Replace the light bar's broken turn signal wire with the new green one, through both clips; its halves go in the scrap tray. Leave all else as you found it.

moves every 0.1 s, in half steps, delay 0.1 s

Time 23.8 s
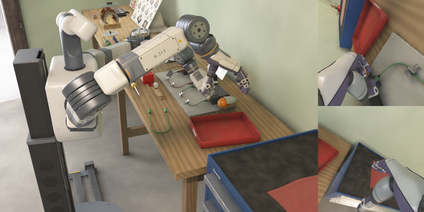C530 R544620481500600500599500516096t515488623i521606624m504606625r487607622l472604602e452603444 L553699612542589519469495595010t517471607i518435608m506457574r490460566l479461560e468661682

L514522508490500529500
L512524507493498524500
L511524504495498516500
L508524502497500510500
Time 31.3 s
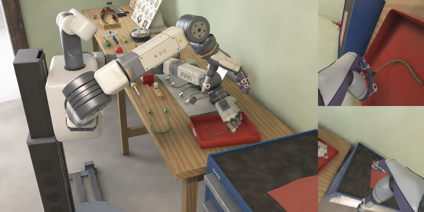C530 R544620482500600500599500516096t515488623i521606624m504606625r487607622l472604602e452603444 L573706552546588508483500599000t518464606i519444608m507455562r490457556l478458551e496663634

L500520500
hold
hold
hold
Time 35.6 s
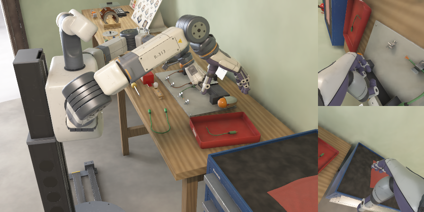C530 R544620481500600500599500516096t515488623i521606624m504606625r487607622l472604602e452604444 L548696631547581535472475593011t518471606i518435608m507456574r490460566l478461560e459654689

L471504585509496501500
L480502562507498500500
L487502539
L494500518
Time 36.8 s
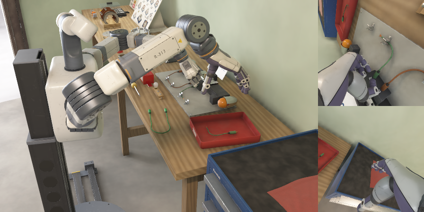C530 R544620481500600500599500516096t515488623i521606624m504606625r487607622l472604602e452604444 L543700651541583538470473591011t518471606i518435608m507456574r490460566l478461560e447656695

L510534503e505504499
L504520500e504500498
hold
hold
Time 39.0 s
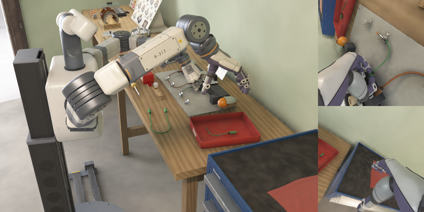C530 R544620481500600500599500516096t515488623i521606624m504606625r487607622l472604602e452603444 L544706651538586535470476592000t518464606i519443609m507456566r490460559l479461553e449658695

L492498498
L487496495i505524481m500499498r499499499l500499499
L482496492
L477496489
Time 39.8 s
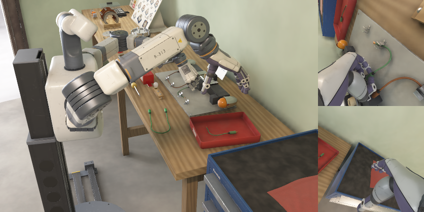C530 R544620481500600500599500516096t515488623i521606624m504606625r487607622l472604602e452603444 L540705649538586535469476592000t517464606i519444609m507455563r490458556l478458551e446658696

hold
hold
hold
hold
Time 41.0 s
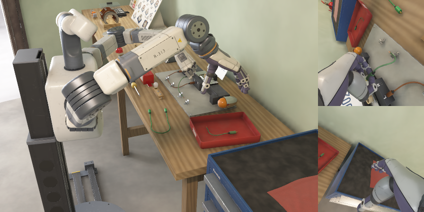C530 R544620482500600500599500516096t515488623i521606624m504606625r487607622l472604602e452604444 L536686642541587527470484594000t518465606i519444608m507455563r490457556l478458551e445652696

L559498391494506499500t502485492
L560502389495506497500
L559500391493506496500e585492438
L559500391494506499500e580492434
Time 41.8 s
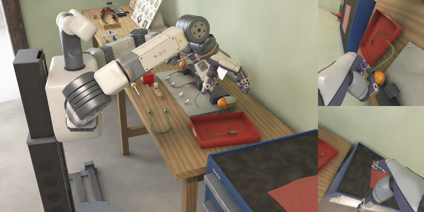C530 R544620481500600500599500516096t515488623i521606624m504606625r487607622l472604602e452604444 L557684601543589517477492597000t520465606i519444608m507455563r490457556l478458551e476650674

L559500391493506496500
L559504391494506499500
L559516395494506499500
L555536405495506497500
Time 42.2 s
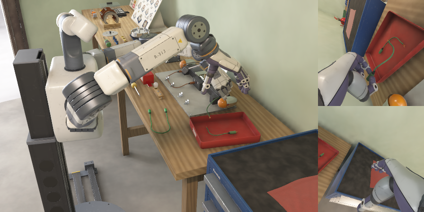C530 R544620481500600500599500516096t515488623i521606624m504606625r487607622l472604602e452604445 L569684580545589511481497598000t520465606i519444608m507455563r490457556l478458551e488651656

L544568433e530536429
L531594463497502498500e515548458
L520604489e503552483
L512594500
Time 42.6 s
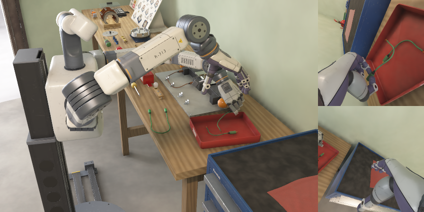C530 R544620481500600500599500516096t515488623i521606624m504606625r487607622l472604602e452603444 L578695566546589508484499599000t520465606i519444608m507455563r490457556l478458551e495657641

L507568504
L502546501
L500522500
hold
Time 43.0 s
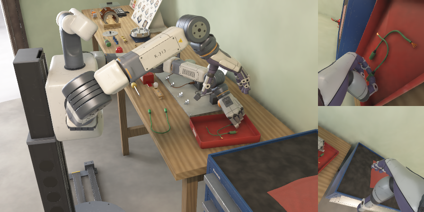C530 R545620481500600500599500516096t515488623i521606624m504606625r487607622l472604602e452603444 L579708566546589507484500599000t520465606i519444608m507455563r490457556l478458551e495665640

hold
L500500500
hold
Lt500492497i502509495
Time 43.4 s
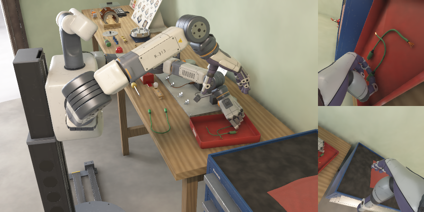C530 R544620481500600500599500516096t515488623i521606624m504606625r487607622l472604602e452603444 L579710566546588507484500599000t520465606i519444608m507455563r490457556l478458551e494665640

Lt500499500i500501500
Lt500502500i500498500
Lt500504499i499496499
Lt500508500i499491499m500501503r500501502l500501501
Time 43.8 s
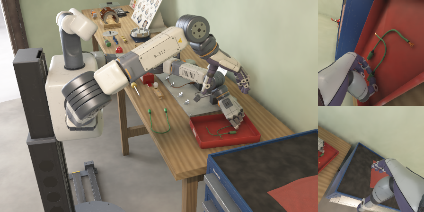C530 R544620481500600500599500516096t515488623i521606624m504606625r487607622l472604602e452603444 L579710566546588507484500599003t519467606i518442609m507455563r490457556l478458551e494665640

Lt499508501i499491499m500501507r500503503l500500503
Lt498502500i499495500m500502507r500502506l500501503
Li500499500m500500506r500501504l501503504
Lm500500505l501502505
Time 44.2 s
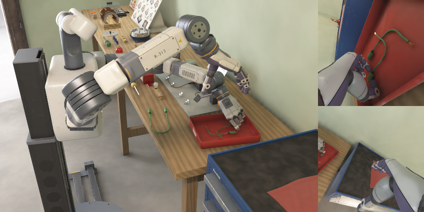C530 R544620481500600500599500516096t515488623i521606624m504606625r487607622l472604602e452603444 L579710566546588507484500599013t518474606i517434608m507457570r490460560l478459554e494665640

Lr500500502l500500503
L500490500r500500502l500499503
L500472500r500500502
L493450505500496500500r500500502
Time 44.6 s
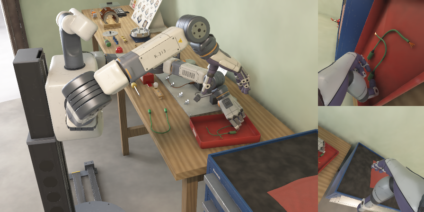C530 R544620481500600500599500516096t515488623i521606624m504606625r487607622l472604602e452603444 L579709566546588507484500599012t517472606i518434608m507457574r490460563l478460558e495665640

L477432512500488500500r500500502l501501501
Re499500502 L451438525500474500500r500500502e484440555
L422460538500458500500e471436578
L403486547499446502500e464448581
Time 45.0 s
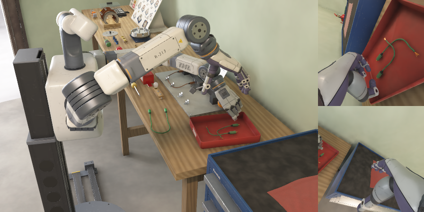C530 R545620481500600500599500516096t515488623i521606624m504606625r487607622l472604602e452603444 L574698569545588512473500596012t517472606i518434608m507457574r490460566l479461560e493658645

L395498552499440502500e466470570
L395498552499440502500e469480556
L396500551499440502500e473486547
L398502552499440502500e478486534
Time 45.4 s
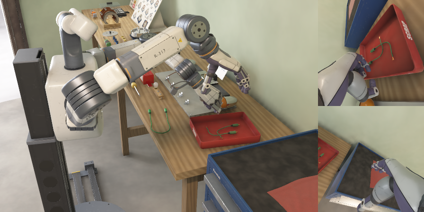C530 R544620481500600500599500516096t515488623i521606624m504606625r487607622l472604602e452603444 L554697579538588527440501580012t517472606i518434608m507457574r490460566l479461560e487651659

L398500552499440502500
L396502555498440503500
L397500553500440504500
L397502553500438504500
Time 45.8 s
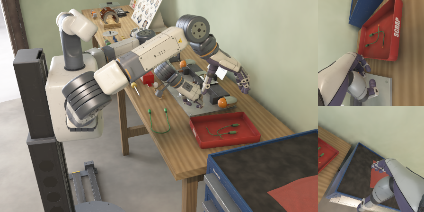C530 R544620481500600500599500516096t515488623i521606624m504606625r487607622l472604602e452603444 L534697590525589538414502552012t517472606i518434608m507457574r490460566l479461560e483649665

L397506553501438503500e500492500
L401514551501440503500e502484492
L410522547501442503500e504470489
L429526538501450503500e507464481
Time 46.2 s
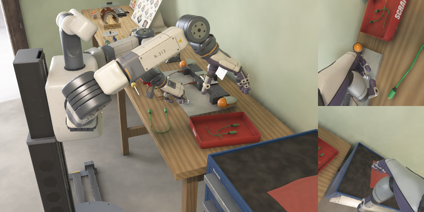C530 R544620481500600500599500516096t515488623i521606624m504606625r487607622l472604602e452603444 L514699600508590543401502515012t517472606i518434608m507457574r490460566l479461560e482647666

L450524526502462504500e507464481
L470516515502476504500e506472482
hold
L495502501
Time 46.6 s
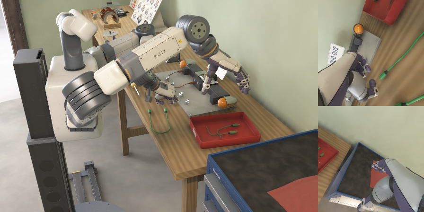C530 R544620481500600500599500516096t515488623i521606624m504606625r487607622l472604602e452603444 L505703605498590544400501493012t517472606i518434608m507457574r490460566l479461560e483641663

hold
L500502500
hold
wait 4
L501512491e506488485
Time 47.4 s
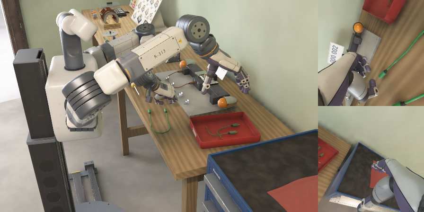C530 R544620481500600500599500516096t515488623i521606624m504606625r487607622l472604602e452603444 L505703605497590544400500492012t517472606i518434608m507457574r490460566l479461560e483640663

L500524484e512478472
L499534481e515476467
L498536483e515482467
L499534490e512496479
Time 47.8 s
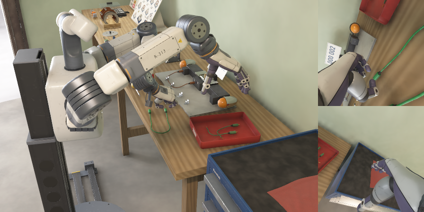C530 R544620481500600500599500516096t515488623i521606624m504606625r487607622l472604602e452603444 L505707602497590544400500492012t517472606i518434608m507457574r490460566l479461560e485638659

L500526496497500501500e506502490
L500516500
hold
hold
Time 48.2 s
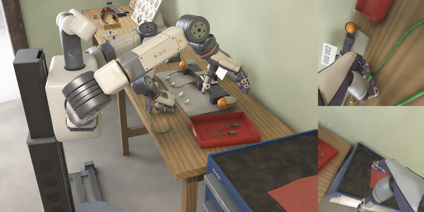C530 R544620481500600500599500516096t515488623i521606624m504606625r487607622l472604602e452603444 L505712601497590543400500492012t517472606i518435607m507457574r490460566l479461560e486637656

hold
Lt500496501i500504501
hold
Lt500496500i500504500
Lt500497500i501505500
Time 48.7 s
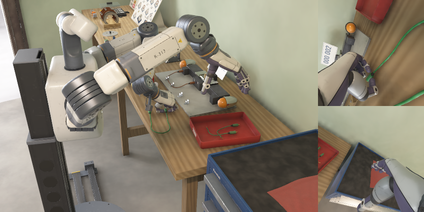C530 R544620481500600500599500516096t515488623i521606624m504606625r487607622l472604602e452603444 L505712601497590543400500492007t517469607i518437608m507457574r490460566l479461560e486637656

Li501505500
Lt500502500
Lt500504500i500504501
Lt500501499i500501500
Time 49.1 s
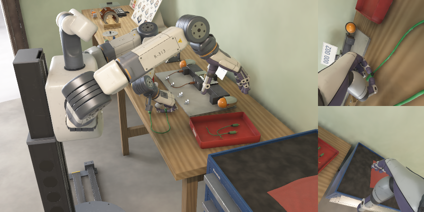C530 R544620481500600500599500516096t515488623i521606624m504606625r487607622l472604602e452603444 L505712601497590543400500492004t517468606i519442607m507457574r490460566l479461560e486637656

Lt500496499i500502499m500500499r500500499l500499498
Lt501492497i501504497m500500497r500500497l500500497
Lt501493497i501505497l501500497
Lt501494498i501506498m500500497r500500497l501500497
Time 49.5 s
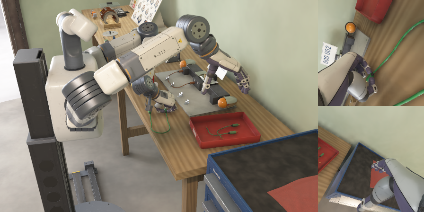C530 R544620481500600500599500516096t515488623i521606624m504606625r487607622l472604602e452603444 L505712601497590543400500492002t518466606i519443607m507457572r490460564l479461558e486637656

Lm500500497r500500497
Lm500500497l500500498
Lm500500497r500500497l500500498
L499498502t500493496i501507496m500500497l500500498
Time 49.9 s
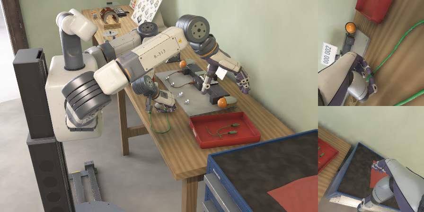C530 R544620481500600500599500516096t515488623i521606624m504606625r487607622l472604602e452603444 L505712601497590543400500492001t518466606i519443607m507457568r490460561l479461555e486637656

L502484501t501492496i502508496m500500497r500499497l500499498
L508466502500506500500t501491496i502509496m500500497l500499498
L529454505500526500500t500494497i501507497m500499498
L550458510501548503500t500497499i500504498m500499498r499499498l500499499
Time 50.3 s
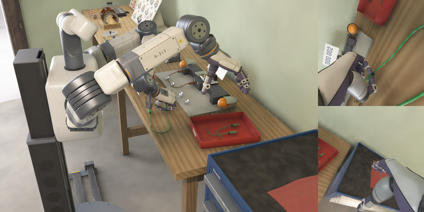C530 R545620481500600500599500516096t515488623i521606624m504606625r487607622l472604602e452603444 L506708601497590543400500495001t518466606i520443608m507456564r490459558l479460552e485636657

L569470517501564503500r499499499
L577482519501570503500t500495498i501505497l500499499e438498582
L580490521499574502500t500494497i501506496r500498499e436506578
L580492521498574503500i501507496e440510567
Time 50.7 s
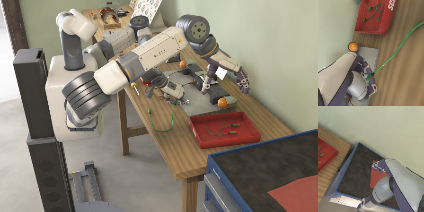C530 R544620481500600500599500516096t515488623i521606624m504606625r487607622l472604602e452603444 L519703604513590542406497534002t517466606i519443608m507456563r490458557l478459551e476633669

L580492521500576504500t501492496i502508495m500499500e449514556
L580494521500576504500i502509495e460510541
L578494520498572503500t501491496e474506524
L574496520496566502500e489498507
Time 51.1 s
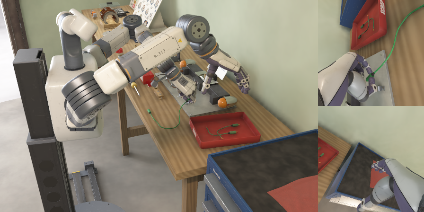C530 R544620481500600500599500516096t515488623i521606624m504606625r487607622l472604602e452603444 L534701608528591532433494574002t517466606i519443608m507455563r490457556l478459551e466635680

L572502519497556501500e503506499
L570514520498548499500e517526494
L559524518500534500500e523538493
L545530515500520500500e520536493
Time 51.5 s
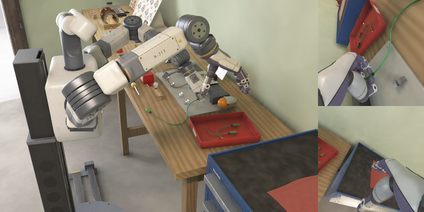C530 R544620481500600500599500516096t515488623i521606624m504606625r487607622l472604602e452603444 L548702611536591520463495593002t517466606i519443608m507455563r490457556l478459551e466636680

L525522508e512520495
L510512503t501492496
Lt501495498i501506497
Lt500497499i500504498
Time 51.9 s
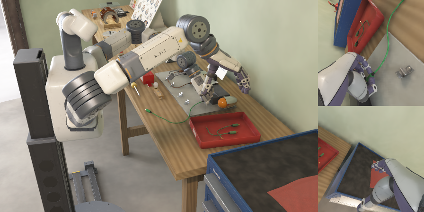C530 R544620481500600500599500516096t515488623i521606624m504606625r487607622l472604602e452603444 L552706612537591517468495595002t518466606i519443608m507455563r490457556l478459551e469641679

Li500504497
hold
L500500500r500500501
hold
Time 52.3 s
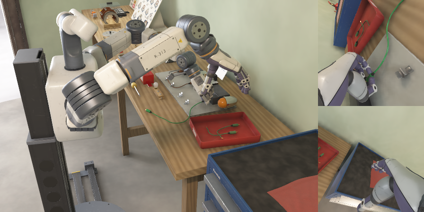C530 R544620481500600500599500516096t515488623i521606624m504606625r487607622l472604602e452603444 L552706612537591518468495595002t517466606i519443608m507455563r490457556l478459551e469641679

hold
L503498502499504506500
L507498504497510510500
L510498503497508510500
L510502503
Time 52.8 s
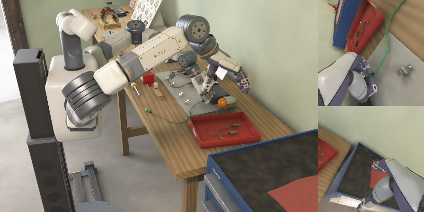C530 R544620481500600500599500516096t515488623i521606624m504606625r487607622l472604602e452603444 L553706612535592517470494595002t517466606i519443608m507455563r490457557l478459551e470642679

L510500503499502502500
L509500505500504500500
Lt500495498i501505497
Li501506497r500500499
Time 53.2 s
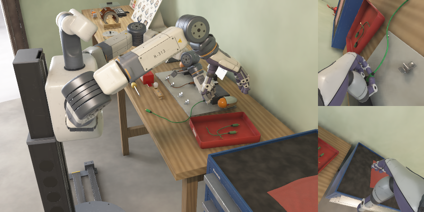C530 R544620481500600500599500516096t515488623i521606624m504606625r487607622l472604602e452603444 L554706613533593514474495596002t518466606i519443607m507455563r490457557l478459551e471644679

Lt500493497i502507496
Li502508496
Lt500492496i502509495
Lt500485492i502515491m500501501r500500501l500500501
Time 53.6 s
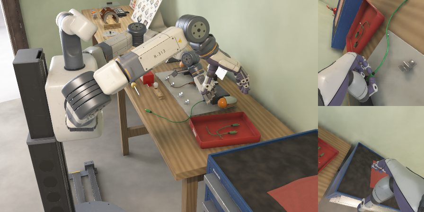C530 R544620481500600500599500516096t515488623i521606624m504606625r487607622l472604602e452603444 L554706613533593514474495596002t519466606i519443607m507455563r490457556l478459551e471644678

L504502500498502499500t502477485i504521484
L506502501500504500500t502475483i504523482
L510502503500506500500t502474483r500500499
L510500506500510500500m500499499l501500499
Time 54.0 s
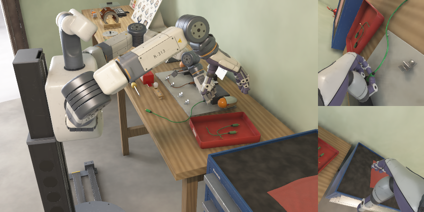C530 R544620481500600500599500516096t515488623i521606624m504606625r487607622l472604602e452603444 L554706613533593513476495597001t519466606i519444607m507456564r490457557l478459552e471645679

L516500509498516499500
L518500513500520500500
L521500515501522498500
L524500514501522498500
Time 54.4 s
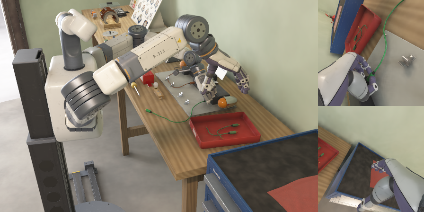C530 R544620481500600500599500516096t515488623i521606624m504606625r487607622l472604602e452603444 L555706613534593510483495598001t520465607i519443608m507455563r490457556l478459551e472648678

L526498515499518497500
L524498514498512499500
L521498512498506499500
L516498512
